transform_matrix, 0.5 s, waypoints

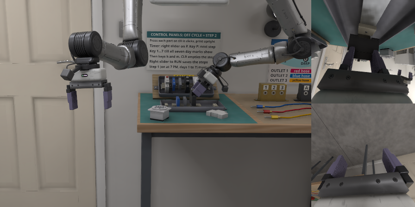R 515 -218 140, 8 9 -99, 5 -100 -9, 94. L -91 32 76, 17 -62 -77, 97 26 0, 44. Base. Camera 1403 165 377, -95 -20 -24, -21 98 2
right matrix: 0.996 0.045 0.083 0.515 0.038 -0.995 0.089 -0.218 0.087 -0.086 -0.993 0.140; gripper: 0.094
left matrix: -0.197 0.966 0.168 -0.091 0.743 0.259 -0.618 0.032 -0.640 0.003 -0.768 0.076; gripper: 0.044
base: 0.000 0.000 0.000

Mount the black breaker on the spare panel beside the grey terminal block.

left matrix: -0.192 0.968 0.162 -0.092 0.744 0.251 -0.619 0.032 -0.640 0.002 -0.768 0.070; gripper: 0.034
